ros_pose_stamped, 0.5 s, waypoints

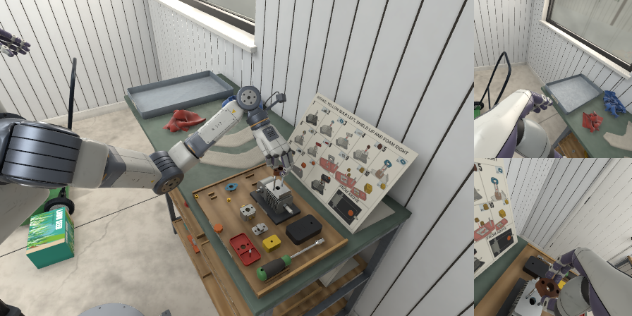R 432 -605 182, -1 -16 -99, -71 -70 12, 26, tips 15 26 124, 24 66 125, 6 66 125, -10 42 56, -22 41 51. L 518 273 437, 25 -72 -64, -91 -41 11, 96, tips 15 12 123, 21 -106 124, 4 -106 125, -13 -107 122, -28 -104 102. Camera -219 -630 739, 75 18 -63, 23 -97 0
right_pose: {position: {x: 0.4325, y: -0.6054, z: 0.1817}, orientation: {x: 0.921, y: -0.381, z: 0.026, w: 0.075}}
right_gripper: {position: 0.0257}
right_thumb: {thumb_x: 0.0149, thumb_y: 0.0256, thumb_z: 0.1242}
right_index: {index_x: 0.0243, index_y: 0.0665, index_z: 0.1250}
right_middle: {middle_x: 0.0059, middle_y: 0.0661, middle_z: 0.1253}
right_ring: {ring_x: -0.0098, ring_y: 0.0422, ring_z: 0.0560}
right_little: {little_x: -0.0219, little_y: 0.0414, little_z: 0.0507}
left_pose: {position: {x: 0.5182, y: 0.2727, z: 0.4369}, orientation: {x: 0.773, y: -0.473, z: 0.327, w: 0.269}}
left_gripper: {position: 0.0960}
left_thumb: {thumb_x: 0.0150, thumb_y: 0.0120, thumb_z: 0.1231}
left_index: {index_x: 0.0211, index_y: -0.1056, index_z: 0.1242}
left_middle: {middle_x: 0.0040, middle_y: -0.1062, middle_z: 0.1253}
left_ring: {ring_x: -0.0126, ring_y: -0.1069, ring_z: 0.1215}
left_little: {little_x: -0.0281, little_y: -0.1044, little_z: 0.1022}

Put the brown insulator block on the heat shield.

right_pose: {position: {x: 0.4316, y: -0.6053, z: 0.1741}, orientation: {x: 0.924, y: -0.376, z: 0.025, w: 0.065}}
right_gripper: {position: 0.0113}
right_thumb: {thumb_x: 0.0153, thumb_y: 0.0363, thumb_z: 0.1219}
right_index: {index_x: 0.0226, index_y: 0.0614, index_z: 0.1235}
right_middle: {middle_x: 0.0059, middle_y: 0.0607, middle_z: 0.1230}
right_ring: {ring_x: -0.0099, ring_y: 0.0424, ring_z: 0.0559}
right_little: {little_x: -0.0211, little_y: 0.0406, little_z: 0.0514}
left_pose: {position: {x: 0.5181, y: 0.2727, z: 0.4370}, orientation: {x: 0.773, y: -0.472, z: 0.327, w: 0.268}}
